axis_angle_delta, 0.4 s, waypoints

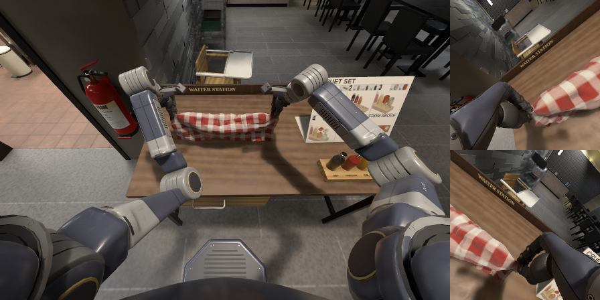R 615 -206 999, 0 0 -100, 100 0 0, 0, tips 15 33 124, 24 46 124, 6 47 125, -10 43 56, -22 42 51. L 614 213 998, 0 -1 -100, -100 -1 0, 0, tips 15 -39 125, 24 -49 125, 5 -49 125, -10 -42 56, -22 -42 51. Base. Head 0 54. Camera 107 -1 1451, 58 0 -81, 0 -100 0

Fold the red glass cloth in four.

right position: 0.0 0.1 0.0; thumb: 0.4 3.4 -1.6; index: -0.6 -1.4 -0.8; middle: -0.3 -1.6 -1.0; ring: 0.0 0.0 0.0; little: 0.0 0.0 0.0
left position: -0.1 0.1 0.0; thumb: 0.4 -3.7 -1.9; index: -0.7 1.8 -0.8; middle: 0.0 1.5 -0.9; ring: 0.0 0.1 0.0; little: 0.0 0.0 0.0
base: 0.0 0.0 0.0
